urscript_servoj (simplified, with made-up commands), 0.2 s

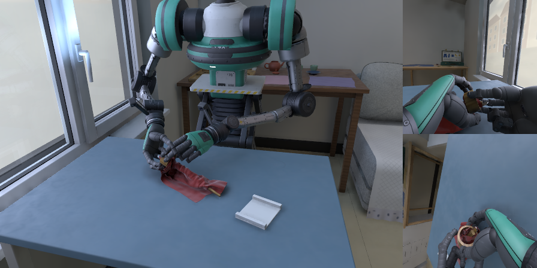R joints -8 35 -23 122 18 -39 140, 446 -91 68, 54 83 -14, 46 -43 -77, 45, tips 15 15 125, 24 75 125, 6 75 126, -10 43 56, -22 42 51. L joints 1 16 -40 107 -30 -16 81, 446 -76 69, 39 -72 -58, -87 -7 -49, 57, tips 15 -11 125, 24 -83 126, 6 -83 125, -10 -40 66, -21 -39 59. Torso joints 263. Base. Camera 1180 264 478, -88 -29 -39, -30 95 -3
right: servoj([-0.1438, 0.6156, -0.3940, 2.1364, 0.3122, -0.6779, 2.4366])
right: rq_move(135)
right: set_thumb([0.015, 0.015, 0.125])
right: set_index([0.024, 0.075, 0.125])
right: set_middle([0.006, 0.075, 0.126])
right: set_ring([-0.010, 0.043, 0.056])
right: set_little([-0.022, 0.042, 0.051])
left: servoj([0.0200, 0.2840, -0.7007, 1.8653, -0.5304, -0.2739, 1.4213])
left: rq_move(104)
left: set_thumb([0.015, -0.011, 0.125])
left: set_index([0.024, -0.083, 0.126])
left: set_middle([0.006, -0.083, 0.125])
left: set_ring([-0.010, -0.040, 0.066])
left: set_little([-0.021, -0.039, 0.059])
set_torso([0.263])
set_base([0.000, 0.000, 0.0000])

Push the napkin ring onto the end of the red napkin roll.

right: rq_move(174)
right: set_thumb([0.016, 0.035, 0.121])
right: set_index([0.023, 0.066, 0.124])
right: set_middle([0.006, 0.065, 0.123])
right: set_ring([-0.010, 0.043, 0.055])
right: set_little([-0.021, 0.041, 0.051])
left: rq_move(129)
left: set_thumb([0.015, -0.017, 0.125])
left: set_index([0.024, -0.077, 0.126])
left: set_middle([0.006, -0.077, 0.125])
left: set_little([-0.021, -0.039, 0.060])
set_base([0.000, 0.000, -0.0001])
